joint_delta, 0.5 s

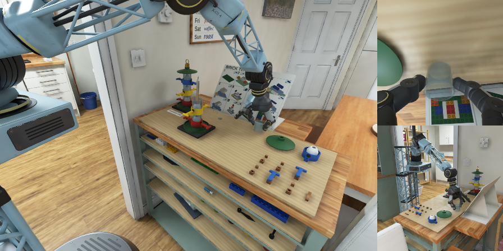R joints 56 65 29 71 -39 35 -77, 764 -579 51, 26 -15 -96, 50 86 0, 43, tips 0 -36 175, 30 120 161, 0 31 177, -30 120 160. Torso joints 635. Camera -103 -609 471, 79 38 -48, 44 -90 1

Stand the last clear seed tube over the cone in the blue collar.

R504492504502503506496484t500517496i500485510m500476493r500485511
